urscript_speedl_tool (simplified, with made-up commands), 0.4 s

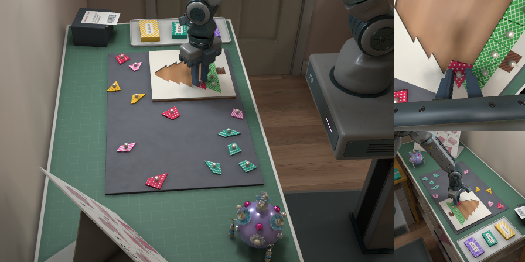R 33 889 1205, 0 100 0, 79 0 61, 20. Camera 924, 2 67 74, 100 -3 0

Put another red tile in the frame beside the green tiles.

speedl(in_tool([-0.002, -0.002, -0.035, 0.00, 0.00, 0.00]), a=5)
rq_move(209)
